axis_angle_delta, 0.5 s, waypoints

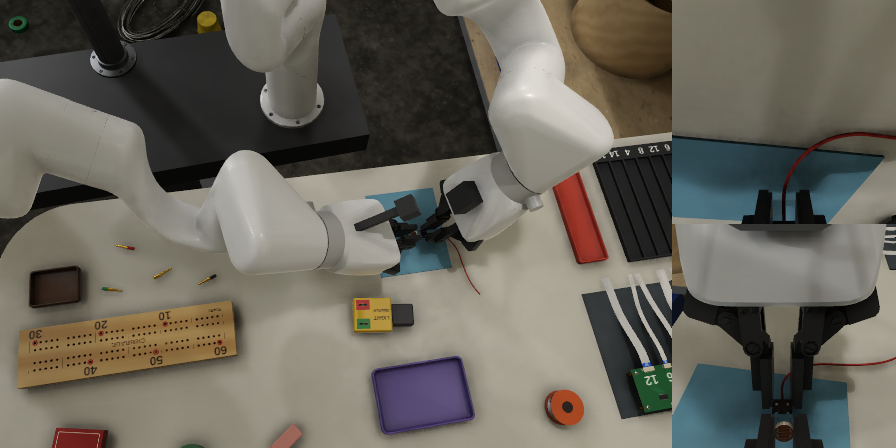R 430 425 58, -6 82 -57, 100 8 0, 10. L 424 489 45, 4 -47 -88, 100 8 0, 12. Camera 658 223 814, -33 13 -93, 23 97 6

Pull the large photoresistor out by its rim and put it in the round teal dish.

right position: -0.5 -2.0 0.4; rotation: -1.00 -0.04 -0.08 5.4; gripper: 0.0
left position: 0.1 0.1 0.0; rotation: 0.99 0.10 -0.06 1.1; gripper: 0.0
